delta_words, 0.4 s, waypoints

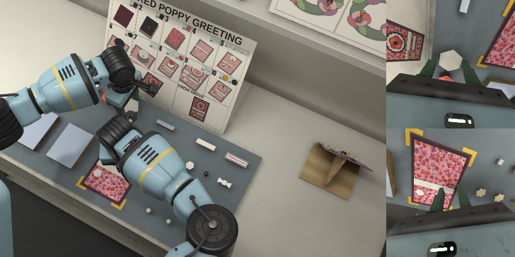R -168 1056 376, 0 100 0, 100 0 3, 30. L -184 1071 567, 0 100 0, -48 0 -88, 59. Base. Camera 1107, 0 91 42, 100 0 0

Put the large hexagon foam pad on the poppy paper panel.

R right 34 away 2 tipaway 0 L right 0 tipaway 0 close 10 B500500500
